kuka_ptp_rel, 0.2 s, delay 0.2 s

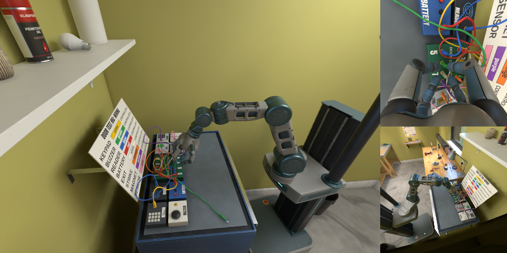R joints -35 57 18 87 -8 49 40, 686 -61 1068, 43 -7 -90, 52 -80 31, 33, tips 0 -24 158, 25 0 158, 0 28 159, -24 0 158. Torso joints 595. Base. Camera 771 561 1676, -19 -81 -55, -97 23 -1

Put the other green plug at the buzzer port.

PTP_REL {A1 -2.46, A2 1.43, A3 -5.55, A4 4.12, A5 -1.99, A6 3.78, A7 8.51}
GRIP(29.0)
